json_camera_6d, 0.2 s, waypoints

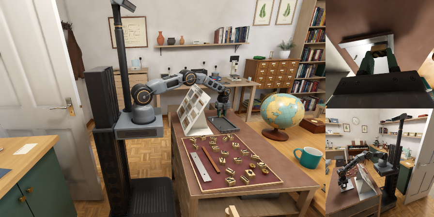R 461 44 1227, 4 93 38, 99 -10 14, 33. Base. Camera 574, -3 -93 -38
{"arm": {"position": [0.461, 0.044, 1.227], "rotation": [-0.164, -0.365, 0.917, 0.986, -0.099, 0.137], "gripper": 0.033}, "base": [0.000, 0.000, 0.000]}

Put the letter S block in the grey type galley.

{"arm": {"position": [0.463, 0.051, 1.231], "rotation": [-0.164, -0.365, 0.916, 0.986, -0.100, 0.136], "gripper": 0.027}, "base": [0.000, 0.000, 0.000]}
